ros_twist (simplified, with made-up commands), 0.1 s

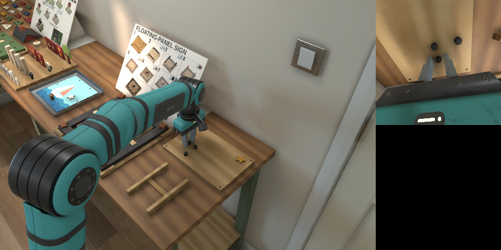R 507 -540 827, 0 0 -100, -35 94 0, 26. Base. Camera -246 -197 1642, 68 -31 -67, -41 -91 0

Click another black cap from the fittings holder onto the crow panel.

twist: {linear: {x: 0.000, y: 0.000, z: 0.000}, angular: {x: 0.00, y: 0.00, z: 0.00}}
gripper: {position: 0.000}
cmd_vel: {linear: {x: 0.000, y: 0.000}, angular: {z: 0.00}}
